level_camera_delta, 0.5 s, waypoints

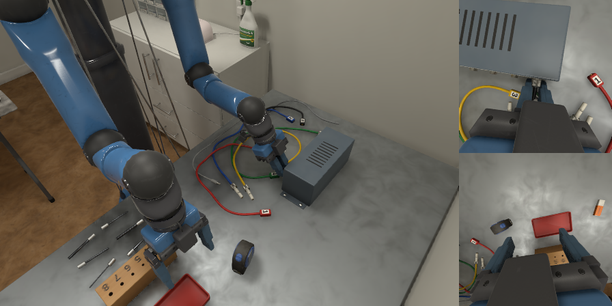R -109 564 262, 14 98 -17, -69 -2 -72, 94. L 130 701 608, 43 88 -21, -67 15 -73, 17. Base. Camera 1553, -3 71 70, 100 5 0

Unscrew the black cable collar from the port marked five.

R500500500 L499501500432500562494 B500500500
